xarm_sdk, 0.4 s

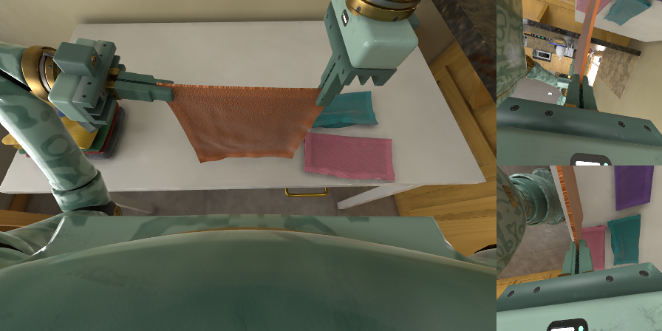R 349 -117 1064, -2 4 -100, 100 2 -1, 3. L 352 126 1071, 2 -98 -20, 100 2 -2, 3. Base. Head 0 69. Camera 144 0 1292, 36 0 -93, 0 -100 0
right.set_servo_cartesian([349.2, -117.0, 1064.4, -179.2, -2.1, 91.1])
right.set_gripper_position(22)
left.set_servo_cartesian([351.7, 126.3, 1070.7, -175.4, 78.3, 95.7])
left.set_gripper_position(22)
base.move(0.0, 0.0, 0.0)
head.move(0.1, 68.8)

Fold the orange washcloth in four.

right.set_servo_cartesian([346.1, -119.8, 1067.7, -179.5, 0.0, 90.3])
right.set_gripper_position(0)
left.set_servo_cartesian([348.2, 127.4, 1066.9, -171.1, 80.2, 99.8])
left.set_gripper_position(2)
